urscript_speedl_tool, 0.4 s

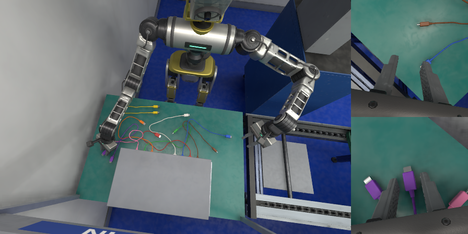R -363 948 142, -34 86 -37, -74 0 68, 33. L 384 781 169, -31 94 -15, -45 0 89, 34. Base. Camera 971, 4 94 35, 100 -4 0

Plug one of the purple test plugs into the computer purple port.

speedl(in_tool([0.001, 0.000, 0.003, 0.00, 0.00, 0.00]), a=5) # right
rq_move(255) # right
speedl(in_tool([0.000, 0.000, 0.000, 0.00, 0.00, 0.00]), a=5) # left
rq_move(177) # left
set_base([0.000, 0.000, 0.000])
